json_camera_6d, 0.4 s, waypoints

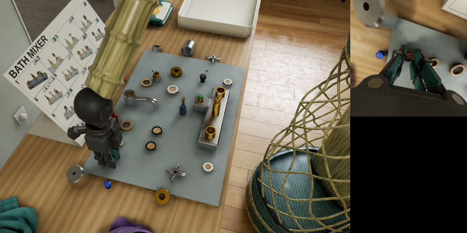R -190 118 880, -2 63 78, 26 -75 61, 19. Camera 797, 0 -63 -78
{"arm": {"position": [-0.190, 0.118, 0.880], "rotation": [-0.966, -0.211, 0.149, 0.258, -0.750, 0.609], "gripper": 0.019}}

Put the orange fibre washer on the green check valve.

{"arm": {"position": [-0.181, 0.103, 0.871], "rotation": [-0.966, -0.212, 0.148, 0.258, -0.750, 0.609], "gripper": 0.000}}
